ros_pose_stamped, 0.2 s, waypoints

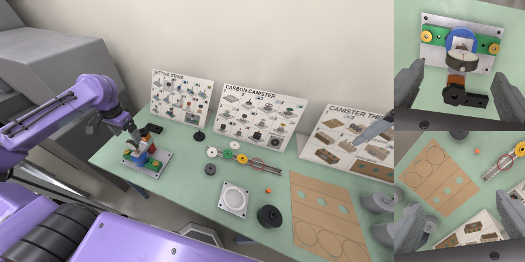R 352 -329 417, 0 0 -100, 64 77 0, 94. L 377 369 238, 0 0 -100, 14 99 0, 90. Base. Camera 126 19 649, 63 16 -76, 24 -97 0
right_pose: {position: {x: 0.3517, y: -0.3295, z: 0.4174}, orientation: {x: 0.342, y: 0.940, z: 0.000, w: 0.000}}
right_gripper: {position: 0.0940}
left_pose: {position: {x: 0.3770, y: 0.3689, z: 0.2378}, orientation: {x: 0.070, y: 0.998, z: -0.001, w: 0.001}}
left_gripper: {position: 0.0899}
base: {forward: 0.0000, left: 0.0000, turn_left: 0.000}

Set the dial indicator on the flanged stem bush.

right_pose: {position: {x: 0.3519, y: -0.3296, z: 0.4172}, orientation: {x: 0.342, y: 0.940, z: 0.000, w: 0.000}}
left_pose: {position: {x: 0.3682, y: 0.3306, z: 0.2717}, orientation: {x: 0.070, y: 0.998, z: -0.001, w: 0.000}}
base: {forward: 0.0002, left: 0.0000, turn_left: 0.000}
